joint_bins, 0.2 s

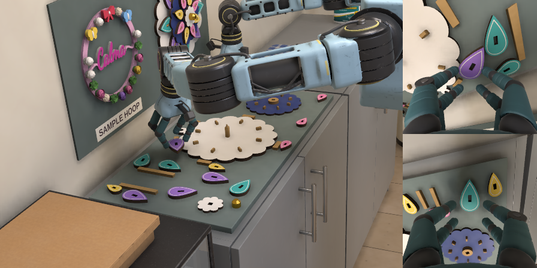R joints 76 38 -84 65 -99 83 -53, 582 -277 50, 0 0 -100, -18 -98 0, 45, tips 19 -31 131, 19 31 131, -19 31 131, -19 -31 131. L joints 81 32 -92 82 -101 69 109, 575 113 65, 20 -13 -97, 54 84 0, 38, tips 18 27 131, 19 -27 131, -19 -20 129, -19 20 129. Torso joints 677. Base. Camera -179 1299 747, 44 -78 -44, -89 -45 -9

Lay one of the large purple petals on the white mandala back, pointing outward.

128 128 128 128 128 128 128 104 128 128 128 128 128 128 128 128 128 128 128 128 125 117 132 122 144 131 50 53 128 128 128 128 128 128 128 128 128 128 128 128 128 128 128 128
